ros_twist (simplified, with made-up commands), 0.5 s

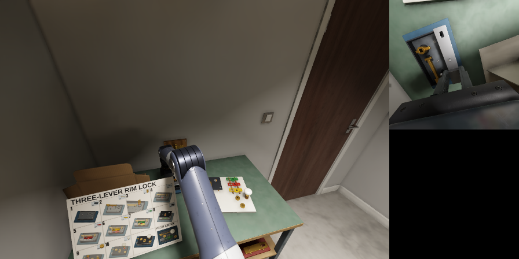R 660 74 88, -1 0 -100, -100 8 1, 26. Base. Camera 29 126 776, 84 -27 -47, -31 -95 0

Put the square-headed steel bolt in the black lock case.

twist: {linear: {x: 0.039, y: 0.049, z: -0.037}, angular: {x: -0.01, y: -0.01, z: 0.04}}
gripper: {position: 0.015}
cmd_vel: {linear: {x: 0.000, y: 0.000}, angular: {z: 0.000}}
